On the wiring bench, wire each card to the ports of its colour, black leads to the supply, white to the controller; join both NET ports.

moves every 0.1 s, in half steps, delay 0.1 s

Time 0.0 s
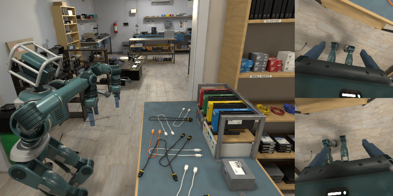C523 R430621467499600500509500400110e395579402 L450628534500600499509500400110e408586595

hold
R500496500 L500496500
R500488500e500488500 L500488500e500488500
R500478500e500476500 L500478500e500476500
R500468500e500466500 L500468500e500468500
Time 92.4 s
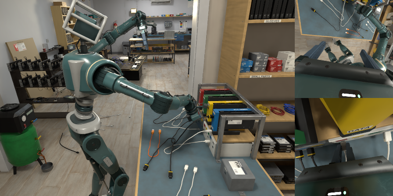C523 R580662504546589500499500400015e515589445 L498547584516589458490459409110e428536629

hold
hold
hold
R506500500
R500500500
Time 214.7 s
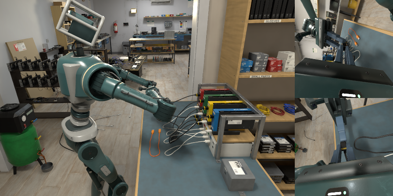C523 R504638551499567574600500501017e517594436 L506636555501520402500598520007e437594607

hold
L499498510500500500540
L499494528500500500540
L498470548501506490540
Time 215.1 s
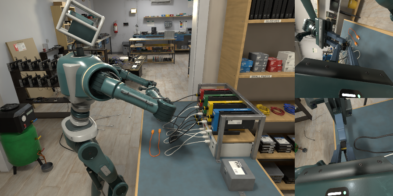C523 R504638551499567574600500501017e517594436 L506636556501520402500598520028e437594607

L494434563504516474540
L490416555507524458540
L488420529507534443540
L489444507505530451540
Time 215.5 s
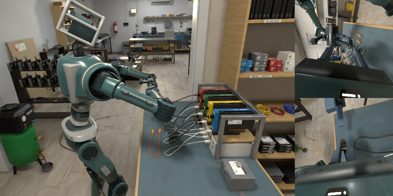C523 R504638551499567574600500501017e517594436 L505624568495524403520595522064e437587610

L496474499503514479537
L498496499
hold
hold
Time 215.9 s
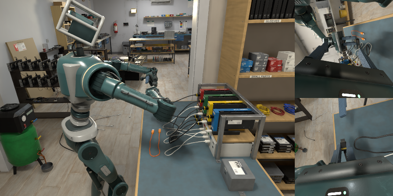C523 R504638551499567574600500501017e517594436 L503616569487528405543588520100e438582611

hold
hold
R504500514497508500500e506502518 L496476499501518472500
R511500530494518500500 L491454498504536443500
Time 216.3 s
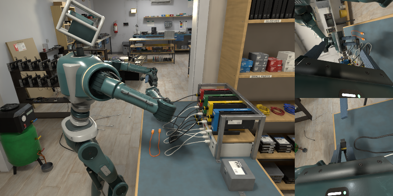C523 R504638551500567574600500500017e517594436 L503616568486528405546587519110e438583610

R523500551493532502500 L491448498508542436500e512456495
R534502565490546502500 L491452498506544437500e512454492
R544504569490552502500 L493454499505544436500e512456495
R552510560492556504500 L493458499505544436500
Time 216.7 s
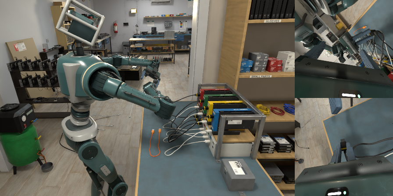C523 R510639563518572567596500474017e519599450 L501605568475542413585553501110e440574609

R559514545493558505500 L493456499505546439500
R562518529493556505500 L494456500506548440500
R565522516495556503500 L497458500506548440500
R567526507496556505500e487510555 L497456500506548440500
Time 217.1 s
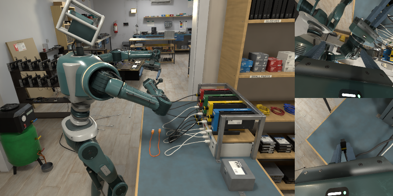C523 R523642572541576550576501436017e516604470 L500595568470560426595508469110e441565609

R569528499496558505500e489506551 L497454500508548441500
R572530490496556505500e487506544 L497452500509548440500
R576534478499552504500e487506534 L499448502511548441500e479452509
R584542469499550504500e488504527 L500442500511548441500
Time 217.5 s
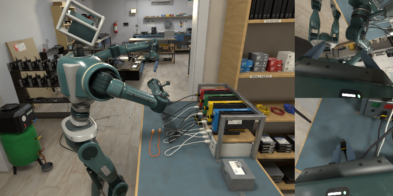C523 R539649571555579526542500409017e513606481 L499584568478577440572471436110e438557610

R586542463499548504500e489502525 L500438497512546442500
R586540460499546504500e491500526 L501434498514546441500
R591536461499534502500e495494522 L500424497512546442500
R591534464497522500500 L500414494513542445500
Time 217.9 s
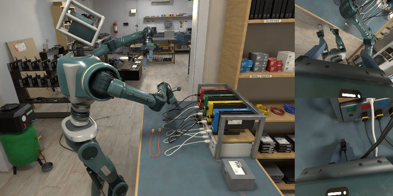C523 R558658563558581504507500400017e511606487 L499570568498589454527456414110e433547612

R571526471498512499500 L499406492510534454500
R547514482 L498406493507526467500
R526506491500500500500 L497432495504516483500
R513502498 L498468496
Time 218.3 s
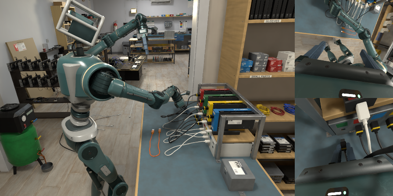C523 R572663558559581498499499400017e510605491 L499550566516590459492459409110e429539612

R504502501500500500500 L500490500498500499500
hold
L500500500
hold
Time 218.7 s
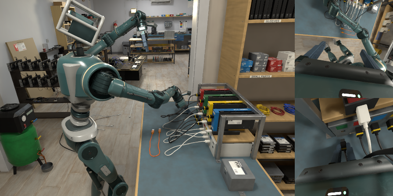C523 R573663558559581498498499400017e510604492 L498547566516589458490459409110e429537611

hold
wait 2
R504498498
R508498496
R511496496
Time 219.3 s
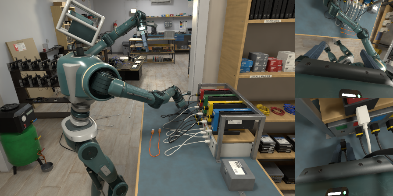C523 R573663557559581498498499400017e510604492 L498547566516589458490459409110e429537611

R511496496
R511496496
R511498496
R510498495
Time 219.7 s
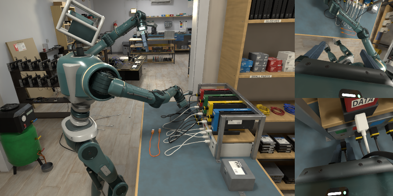C523 R576663557559581498498499400017e510604492 L498547566516589458490459409110e429537611

R510496495
R511496496
R511498499
R512500502
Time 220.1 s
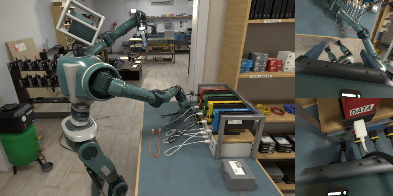C523 R578662556559581498498499400017e510603492 L498547566516589458490459409110e429537611

R513500500
R511500499
R513500498
R517500499
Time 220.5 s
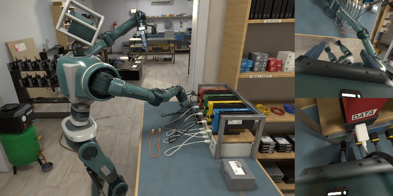C523 R580662556558581498498498400017e510602494 L498547566516589458490459409110e429537611

R520500498
R523500498
R523500498501500496500
R518500497
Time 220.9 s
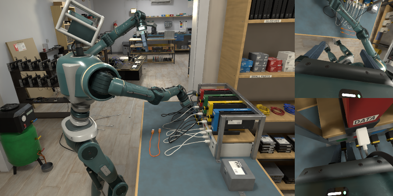C523 R581662556558582497498498400017e509601496 L498547566516589458490459409110e429537611

hold
hold
R508500499
R500500500
R498500499
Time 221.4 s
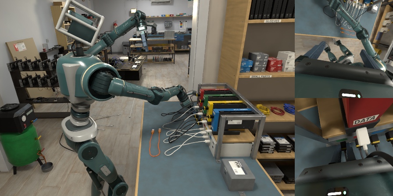C523 R581662556558581497498498400017e509601496 L498547566516589458490459409110e429537611

R498500499
hold
hold
R498500499500500500510
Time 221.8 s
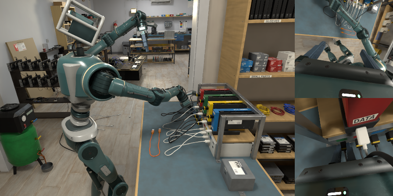C523 R581662556559581498498499400017e510602495 L499547566516589458490459409110e429537611

hold
hold
hold
hold
hold
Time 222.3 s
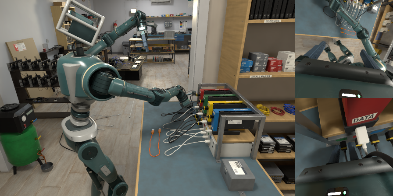C523 R581662556559581497498498400027e510602495 L498547566516589458490459409110e429537611

R489494501
R473484504502498501500
R444464507
R417444511500496500496e518502455
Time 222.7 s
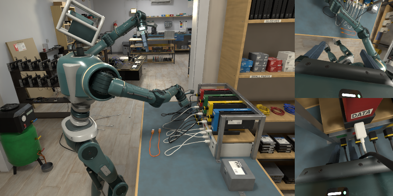C523 R577659556559581498498499400027e511603492 L499547566516589458490459409110e429537611

R406430512500490500500
R404424511502486501500
R407428502500476503500
R408436490500466503500
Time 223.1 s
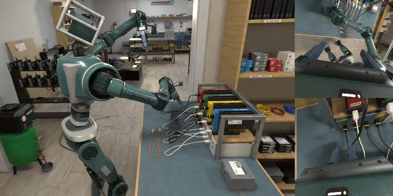C523 R556644558559581505508500400023e514603482 L498547566516589458490459409110e429537611

R413450479499456504500e517492436
R418462470498448506500e518488426
R424474459498444506500e512490418
R425486449496444505500e505490410
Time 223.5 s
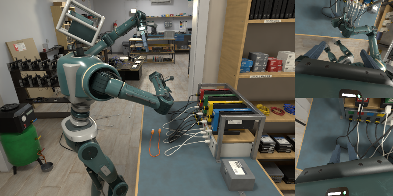C523 R537633552551582524542500409023e518601468 L498547566516589458490459409110e429537611

R433500440496444505500
R440512431496444505500
R451522425496444505500
R458532423495444503500
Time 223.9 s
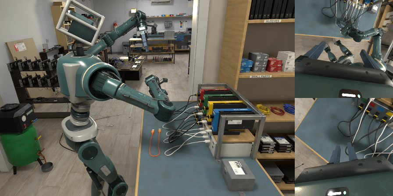C523 R523634538535585540576500435023e518599446 L499547566516589458490459409110e429537611

R465544423496444502500
R470554424496446502500
R479572432497454500500
R488592443497464500500
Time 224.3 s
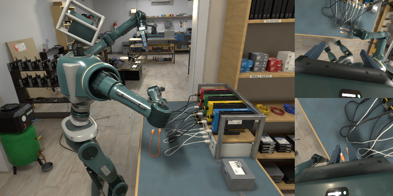C523 R515644521515586548596500471023e511592422 L498547566516589458490459409110e429537611

R497588461498474499500
R501568480500484497500
R503542490498492499500
R501520496
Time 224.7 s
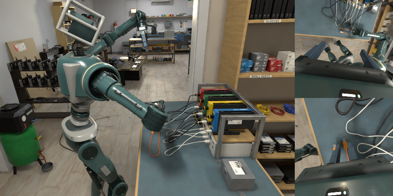C523 R514662514507586550599499488023e506592415 L499547566516589458490459409110e429537611

hold
hold
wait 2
R500500500500498500500
hold
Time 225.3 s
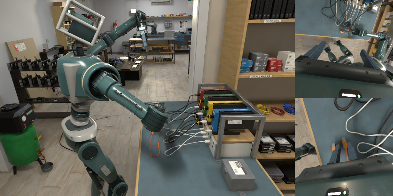C523 R515663513507587549599499489023e506592415 L498547566516589458490459409110e429537611

hold
R503512505
R502524510499500502500
R501534508499500504500
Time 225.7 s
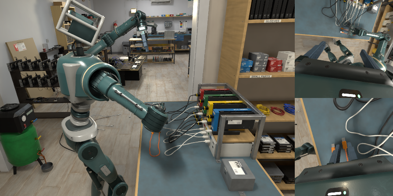C523 R515665514506587549599499489023e506593415 L498547566516589458490459409110e429537611

R502538504
R499528502
R498514499e503500505
R500506500
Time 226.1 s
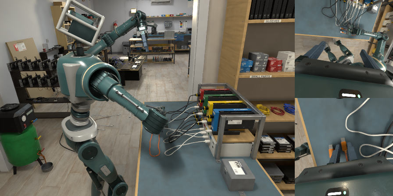C523 R515671515505587549599501489023e506597418 L499547566516589458490459409110e429537611

hold
hold
R500500500500500500477
hold
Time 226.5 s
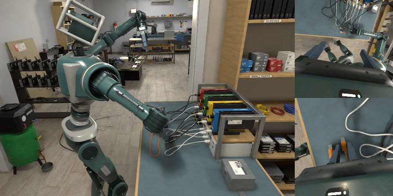C523 R515672515505587549599501489023e507596418 L499547566516589458490459409110e429537611

hold
hold
hold
hold
R500486497
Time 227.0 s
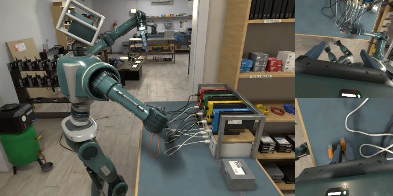C523 R515672515505587549599501489014e507596418 L498547566516589458490459409110e429537611

R500466494499502502500
R503434487490510502500
R505408475480520504500
R509404455475526505500
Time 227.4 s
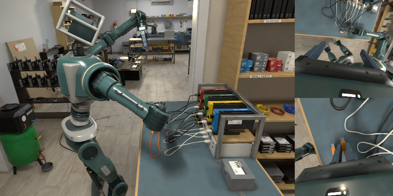C523 R515661513506589544599501484014e507593417 L499547566516589458490459409110e429537611

R512416434472530508500
R513438414471532509500
R515460399472534511500
R519476391474536512500
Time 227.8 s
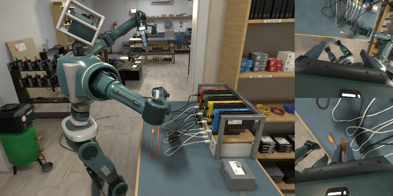C523 R518645497509597523592501461014e506583411 L499547566516589458490459409110e429537611

R522486390478538513500
R524496389482538511500
R525500390487538510500
R529506391492540506500
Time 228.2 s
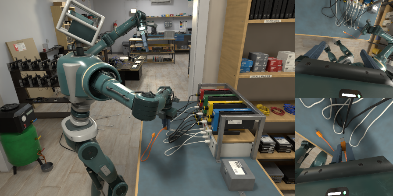C523 R523642472504600506577500436014e497572401 L499547566516589458490459409110e429537611

R532510394497540503500
R535514394503540497500e442454466
R534516395505538491500
R537516398507536485500
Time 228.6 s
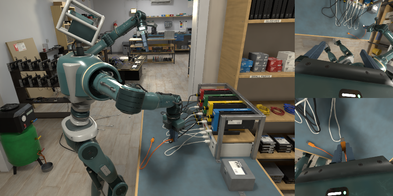C523 R531645448505600504554501416014e485561393 L499547566516589458490459409110e429537611

R541518399508536481500
R551520406509536477500
R560524414506536474500
R572530427506534471500
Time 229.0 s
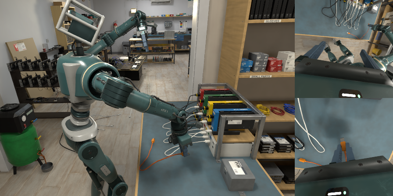C523 R539648429519598507531501405014e476554390 L498547566516589458490459409110e429537611

R586538442505530470500
R596544464502528470500
R598548484502526473500
R579540499501518480500
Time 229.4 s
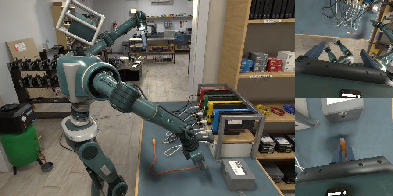C523 R560658415544590502505500400014e481559392 L498547566516589458490459409110e429537611

R556528508501508490500
R530514507
R513506506
R503502503
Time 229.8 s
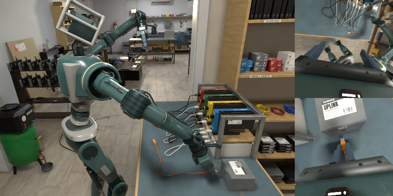C523 R571663416550587499499500400014e490567396 L499547566516589458490459409110e429537611

hold
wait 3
R503500500500502500500
R505500497
R507498495
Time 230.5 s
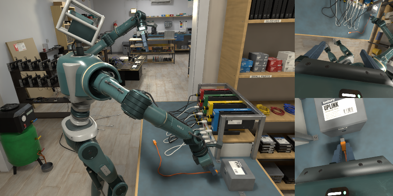C523 R571664416550587499498500400014e490567396 L498547566516589458490459409110e429537611

R508498494
R508498494
R508498494
R507498495
